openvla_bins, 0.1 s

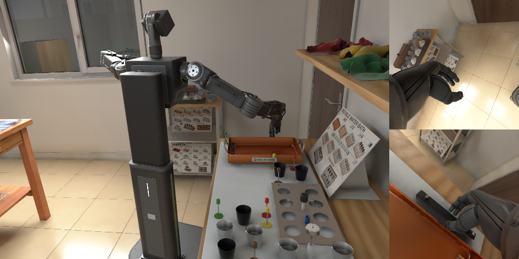R 452 49 1690, 2 100 7, 12 -7 99, 21, tips 13 22 105, 20 56 105, 5 56 105, -8 34 55, -18 33 50. L -227 -254 2023, -15 98 12, -56 2 -83, 21, tips 13 -22 104, 20 -56 106, 5 -56 105, -8 -33 56, -18 -33 50. Base. Camera 709, -6 -94 -35

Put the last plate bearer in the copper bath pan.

128 130 129 128 128 128 35 128 129 128 128 127 128 128 127 128 128 128 128 128 128 128 128 128 128 128 128 128 68 128 128 128 128 128 128 128 128 128 128 128 128 128 128 128 128 128 128
